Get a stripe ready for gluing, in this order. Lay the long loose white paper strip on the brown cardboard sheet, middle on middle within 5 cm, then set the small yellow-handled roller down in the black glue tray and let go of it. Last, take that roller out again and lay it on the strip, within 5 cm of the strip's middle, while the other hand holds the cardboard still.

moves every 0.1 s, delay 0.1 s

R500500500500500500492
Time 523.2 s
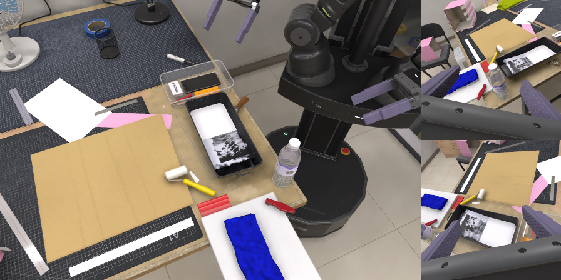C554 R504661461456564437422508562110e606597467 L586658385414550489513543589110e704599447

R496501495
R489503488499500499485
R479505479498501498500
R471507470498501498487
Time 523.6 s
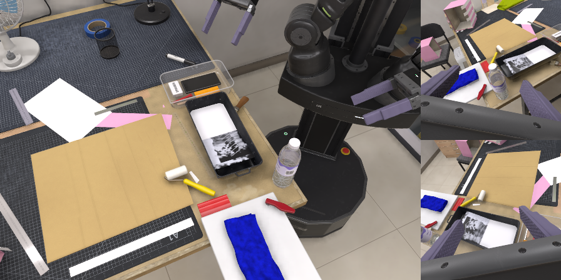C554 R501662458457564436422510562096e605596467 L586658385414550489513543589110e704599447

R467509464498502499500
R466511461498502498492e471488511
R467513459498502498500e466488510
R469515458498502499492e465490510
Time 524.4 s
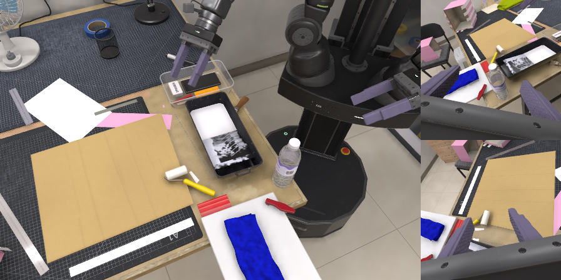C554 R474674423458564436426517565064e577587477 L586658385414550489513543589110e704599447

R477520456500503499500
R479521455500503500492
R479521455501504500500
R480521455501504500493
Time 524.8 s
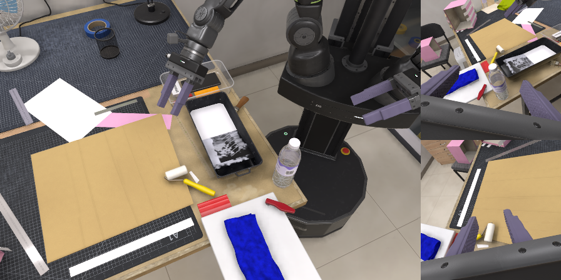C554 R464684403456565438429518568047e555588481 L586658385414550489513543589110e704599447

R484521459502503500500
R487519464502503500500e448526505
R486514465501504501500
R482513463500505501500
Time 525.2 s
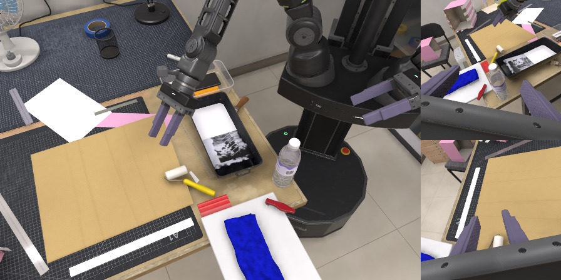C554 R458694386454567442432516572040e530598482 L586658385414550489513543589110e704599447

R486519456501504501500
R486523455503505501500
R487524454503506501500
R489524455503507501500
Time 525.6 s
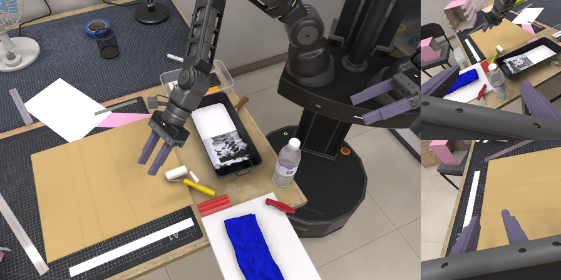C554 R451703367450569447437514577040e510615476 L586658385414550489513543589110e704599447

R491524455504508502500
R492524454504509503500
R493524455504509503500
R495522457504509503500
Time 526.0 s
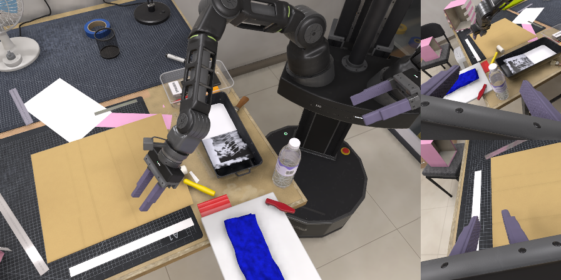C554 R447714346443571458447508584040e502633455 L586658385414550489513543589110e704599447

R496520459504509503500
R498515468503508503500
R499511479502506503500
R499504490501503502500
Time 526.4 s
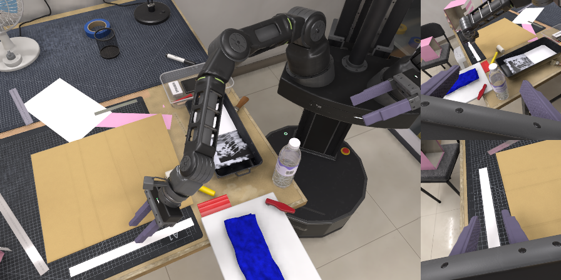C554 R446722330437571469457501591040e509650432 L586658385414550489513543589110e704599447

hold
hold
hold
hold
hold
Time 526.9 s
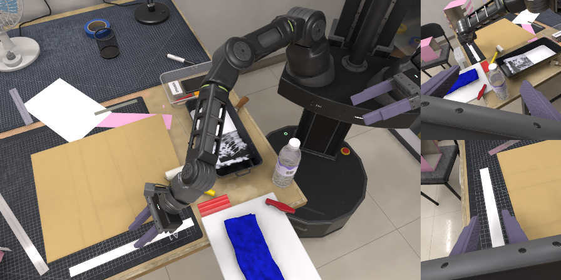C554 R445723329436571471459500591040e511653428 L586658385414550489513543589110e704599447

hold
R501498502
hold
hold
hold
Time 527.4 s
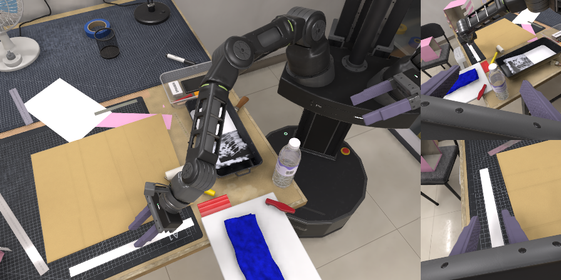C554 R445723329436571471459500591040e511653428 L586658385414550489513543589110e704599447

R495506498
R490513496
R489517496
R491516497
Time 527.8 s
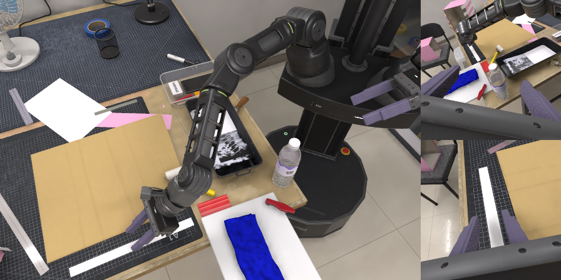C554 R442727328436571471459500591040e512657426 L586658385414550489513543589110e704599447

R495514499
R499512500
R500510500
R500507500
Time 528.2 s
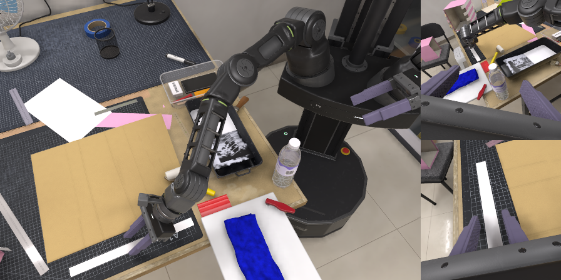C554 R440734327436571471459500591040e515663423 L586658385414550489513543589110e704599447

hold
R501502501
hold
R501502501500500500479
hold
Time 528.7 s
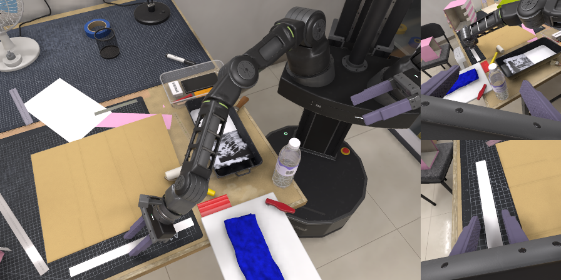C554 R440734327435570471459500591040e515665423 L586658385414550489513543589110e704599447

R501503501
hold
hold
hold
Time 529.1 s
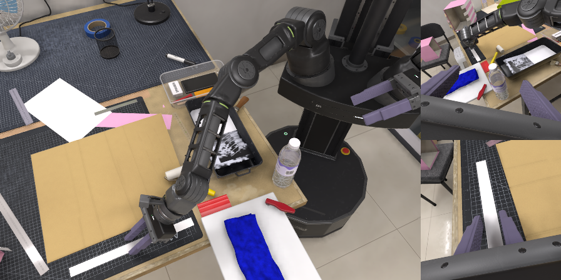C554 R440734327435570471459500591028e515665422 L586658385414550489513543589110e704599447

hold
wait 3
R500494502
R500485502
R500471501
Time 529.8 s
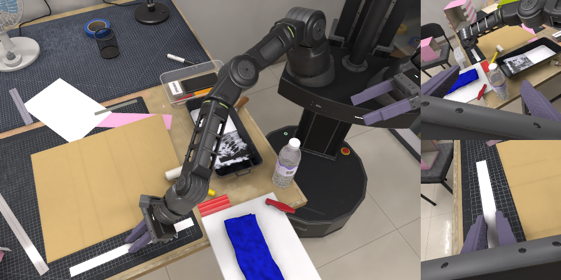C554 R440734327435571471459500591020e515664423 L586658385414550489513543589110e704599447

R501461501
R501457501
R500457503
R498459507
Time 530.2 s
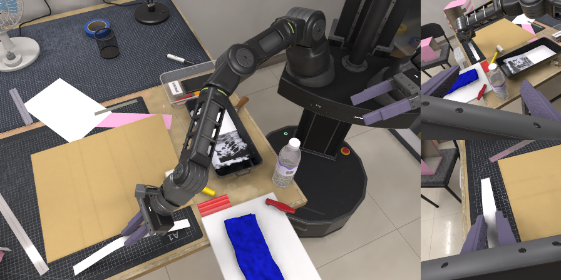C554 R440719327435570471459500591020e513655425 L586658385414550489513543589110e704599447

R496464512
R495473512
R497483509
R498492506
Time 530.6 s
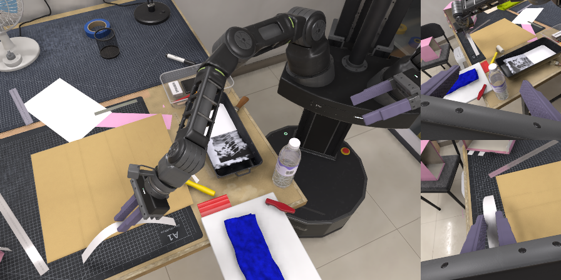C554 R439704331435570471459500591020e511646430 L586658385414550489513543589110e704599447

R500497503
hold
hold
hold
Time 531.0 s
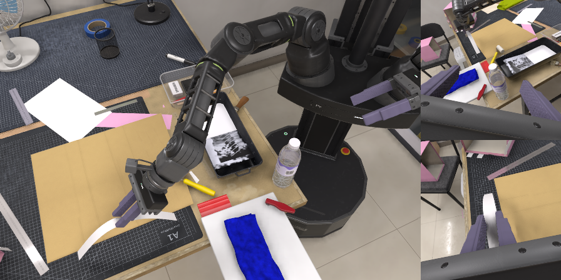C554 R438702332435571471459500591020e511645431 L586658385414550489513543589110e704599447

hold
hold
hold
hold
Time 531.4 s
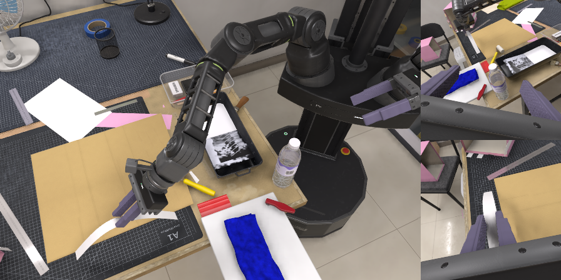C554 R438702332435571471459500591020e511645431 L586658385414550489513543589110e704599447

hold
hold
hold
hold
R497498509
